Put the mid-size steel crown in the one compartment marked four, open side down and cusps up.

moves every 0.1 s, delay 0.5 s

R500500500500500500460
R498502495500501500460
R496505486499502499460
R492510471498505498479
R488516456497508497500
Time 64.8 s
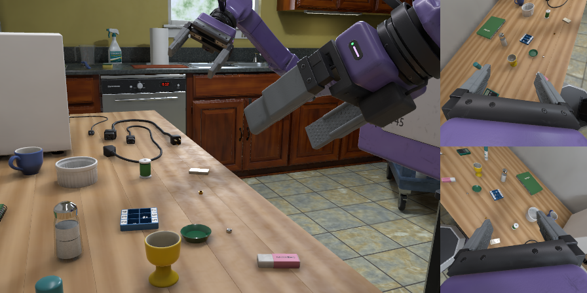C515 R485514486454560435413457523094e566532559 L521521358435562544572531562094e636490308

R487520444496511497500
R490523439496512497500
R494524438495512497500
R499526439495512496500
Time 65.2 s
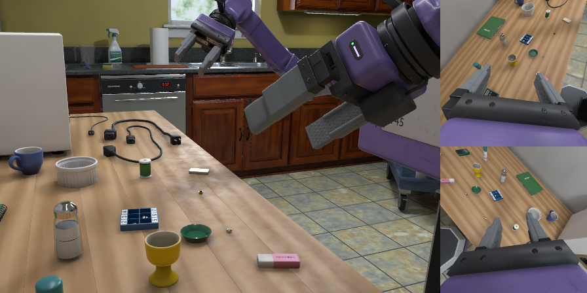C515 R484515484453560435413458524038e566531559 L521521358435562544572531562094e636490308

R503527440494513496500
R507528441494514496500
R512529442494515496500
R516530443494515495500
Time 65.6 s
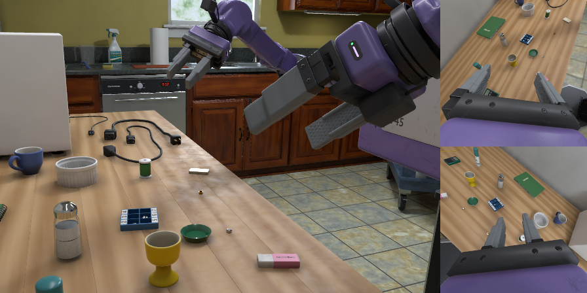C515 R480522465448560439415463537037e559524558 L521522358435562544572531562094e636490308

R521532446493516495500
R524534448493517495500e452469440
R528536452492518495500
R531538456492519494500
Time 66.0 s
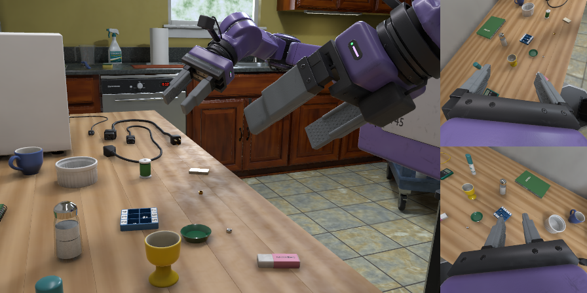C515 R481532444441559445420470552037e546509553 L521522358435562544572531562094e636490308

R532539464492519494500
R532540472492520493500
R528538481492519494500
R522534490493517494500
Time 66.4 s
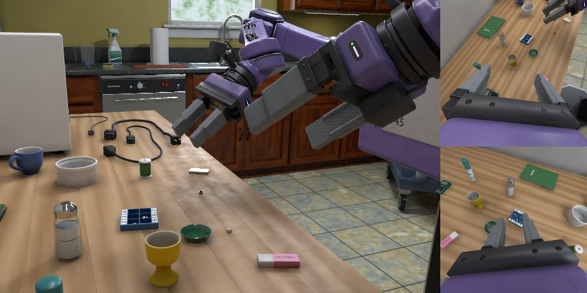C515 R489543425435560453431479569037e531494536 L521521358435562544572531562094e636490308

R515526496495513496500
R508517500497509497500
R504510501498505498500
hold
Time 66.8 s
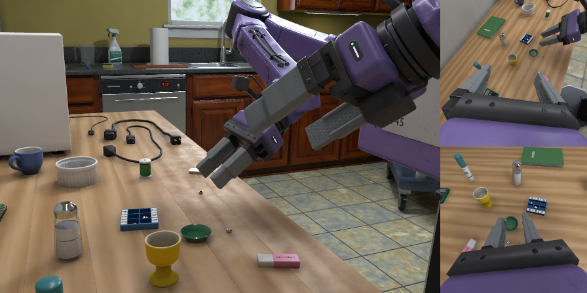C515 R500557413430561464449492585037e518490510 L521522357435562544572531562094e636490308

hold
hold
hold
hold
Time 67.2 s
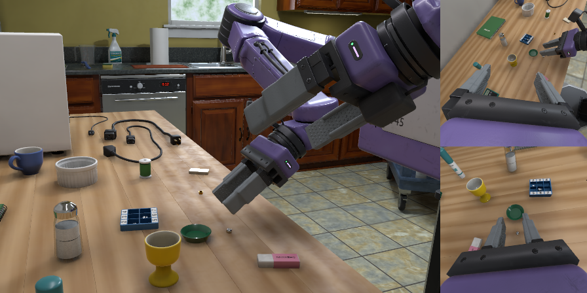C515 R505566411428563471462499593037e514494495 L521522358435562544572531562094e636490308

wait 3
R500501501500503500497
R500503501500507500500
R501505502500513499497
R501506502500516499500
R501507502500519499497
R501507502500519499500
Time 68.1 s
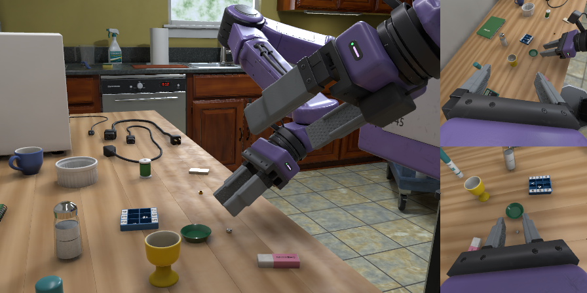C515 R505567411428563471463500593037e514494495 L521522358435562544572531562094e636490308

R501508502500520499497
R501507502500519499500
R501508502501519499497
R502507502500519498500
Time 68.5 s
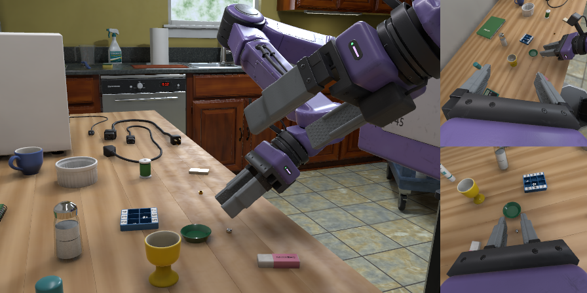C515 R505568412425564481475500597031e514494489 L521522358435562544572531562094e636490308

R502508503500519498500
R501507502500519499500
R500506502500516499500
R501505501500512499500
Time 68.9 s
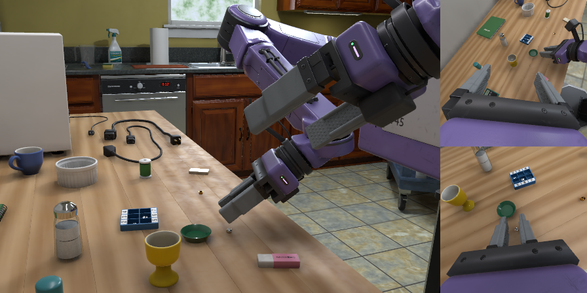C515 R506571413424565499499501600025e514496479 L521522358435562544572531562094e636490308

R500505501500507500500
R500506501
R500506500
R500505500
